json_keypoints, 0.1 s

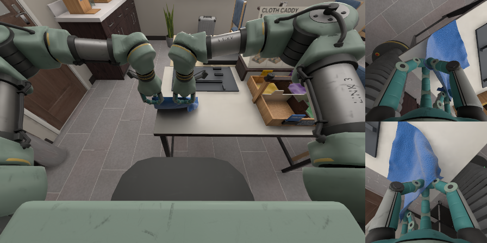R 500 -5 126, 17 0 -98, -98 1 -17, 0, tips 0 -11 144, 5 1 142, -5 1 141. L 502 126 125, 17 0 -98, 98 0 17, 0, tips 0 9 145, 5 -3 144, -6 -4 145. Base. Head 0 54. Camera 100 1 526, 58 0 -81, 0 -100 0
{"right": {"points": [479.0, -5.2, 244.0, 509.7, -5.3, 127.6, 490.0, -5.2, 124.1], "thumb": [0.0, -11.3, 143.9], "index": [5.1, 1.5, 141.6], "middle": [-5.4, 1.4, 141.3]}, "left": {"points": [481.0, 125.1, 243.5, 511.6, 125.5, 127.1, 491.9, 125.6, 123.6], "thumb": [0.0, 9.4, 145.2], "index": [4.8, -3.3, 143.9], "middle": [-5.6, -4.1, 144.9]}, "base": [0.0, 0.0, 0.000], "head": [0.001, 0.943]}

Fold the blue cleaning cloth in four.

{"right": {"points": [450.7, -5.6, 229.9, 488.4, -5.8, 115.3, 464.7, -5.6, 110.1], "thumb": [0.0, 3.9, 134.7], "index": [-11.6, -6.7, 129.8], "middle": [11.3, -6.6, 129.3]}, "left": {"points": [452.7, 125.8, 229.3, 495.6, 126.0, 115.9, 461.3, 126.1, 108.3], "thumb": [0.0, -9.3, 134.0], "index": [-16.1, 9.1, 127.2], "middle": [17.1, 9.4, 126.8]}, "base": [0.0, 0.1, 0.000]}
